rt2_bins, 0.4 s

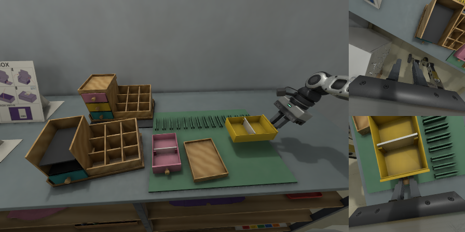R 390 -530 937, 10 37 -92, 97 -26 0, 15. L 400 340 1158, 0 0 -100, 0 -100 0, 30. Base. Head -18 40. Camera 121 -27 1346, 72 -24 -65, -31 -95 0

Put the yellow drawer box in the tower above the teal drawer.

0 128 128 142 128 128 128 255 128 128 128 128 128 128 185 128 128 128 128 128
